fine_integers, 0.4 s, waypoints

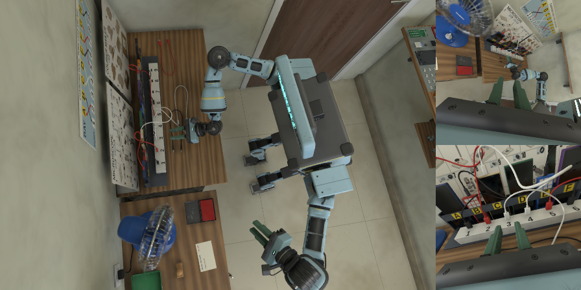R 630 -144 79, 94 -11 -33, -12 -99 0, 27. L 430 344 430, 39 -75 -53, -35 -66 67, 22. Base. Camera 669 304 1436, -17 -25 -95, -97 22 11
62982,-14364,7861,25023,-1560,17801,2689,42968,34434,43019,21968,-1989,6583,2185,0,0,0

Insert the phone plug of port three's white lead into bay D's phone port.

58714,-14891,9855,25853,-5100,11881,2689,42966,34466,43018,21974,-1989,6584,2185,2,-3,0
